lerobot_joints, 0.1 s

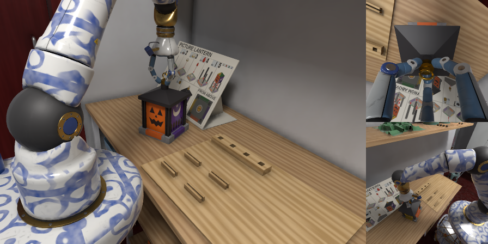R joints -31 32 11 83 -6 66 -44, 465 318 208, 0 0 -100, 6 100 0, 21, tips 0 -19 146, 16 9 146, -15 11 147. Torso joints 514. Base. Camera 36 -435 496, 50 73 -46, 84 -54 5
{"j1.pos": -30.9, "j2.pos": 31.9, "j3.pos": 10.7, "j4.pos": 83.3, "j5.pos": -6.2, "j6.pos": 65.7, "j7.pos": -43.9, "grip.pos": 15, "thumb_x.pos": 0.0, "thumb_y.pos": -18.9, "thumb_z.pos": 146.3, "index_x.pos": 15.5, "index_y.pos": 9.5, "index_z.pos": 146.0, "middle_x.pos": -15.5, "middle_y.pos": 10.9, "middle_z.pos": 146.9, "t1.pos": 514.3, "forward.pos": 0.0, "left.pos": 0.0, "turn_left.pos": 0.0}

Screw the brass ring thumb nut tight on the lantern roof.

{"j1.pos": -34.6, "j2.pos": 31.5, "j3.pos": 5.0, "j4.pos": 83.7, "j5.pos": -2.7, "j6.pos": 65.3, "j7.pos": -18.3, "grip.pos": 4, "thumb_x.pos": 0.0, "thumb_y.pos": -9.6, "thumb_z.pos": 141.9, "index_x.pos": 5.7, "index_y.pos": 3.8, "index_z.pos": 140.8, "middle_x.pos": -4.1, "middle_y.pos": 1.4, "middle_z.pos": 140.3, "t1.pos": 514.3, "forward.pos": -0.1, "left.pos": -0.1, "turn_left.pos": 0.0}
